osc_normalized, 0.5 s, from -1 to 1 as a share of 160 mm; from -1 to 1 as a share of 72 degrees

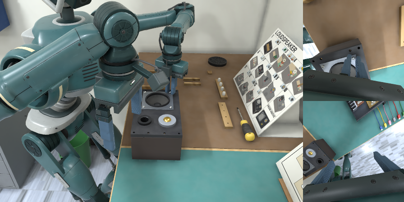R 382 -313 309, 0 0 -100, 0 -100 0, 110. L 342 120 131, 1 0 -100, 99 -17 1, 13. Base. Camera 591 -676 656, -31 76 -57, 93 38 0

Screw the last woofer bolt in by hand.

[0.000, 0.000, 0.000, 0.000, 0.000, 0.000, -1.00, 0.000, 0.000, 0.000, 0.000, 0.000, 0.002, 0.97, 0.000, 0.000, 0.000]
